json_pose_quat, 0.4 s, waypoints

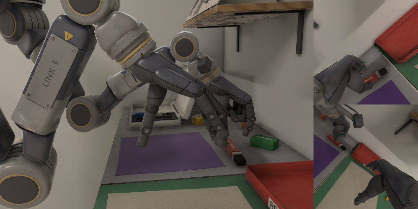R 449 -160 133, 0 0 -100, 100 0 0, 96, tips 15 -12 123, 21 106 124, 4 106 125, -13 107 122, -28 104 102. L 610 41 65, 0 0 -100, -100 7 0, 25, tips 15 -19 124, 15 -74 126, 6 -44 74, -10 -40 66, -21 -39 59. Base. Camera 396 -544 274, 5 97 -22, 100 -6 -5
{"right": {"position": [0.449, -0.160, 0.133], "rotation": [0.000, -0.707, -0.707, 0.001], "gripper": 0.096, "thumb": [0.015, -0.012, 0.123], "index": [0.021, 0.106, 0.124], "middle": [0.004, 0.106, 0.125], "ring": [-0.013, 0.107, 0.122], "little": [-0.028, 0.104, 0.102]}, "left": {"position": [0.610, 0.041, 0.065], "rotation": [0.000, 0.681, -0.732, -0.002], "gripper": 0.025, "thumb": [0.015, -0.019, 0.124], "index": [0.015, -0.074, 0.126], "middle": [0.006, -0.044, 0.074], "ring": [-0.010, -0.040, 0.066], "little": [-0.021, -0.039, 0.059]}, "base": [0.000, 0.000, 0.000]}

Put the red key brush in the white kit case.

{"left": {"position": [0.610, 0.042, 0.042], "rotation": [-0.002, 0.680, -0.733, 0.000], "index": [0.015, -0.074, 0.125], "little": [-0.022, -0.039, 0.059]}}
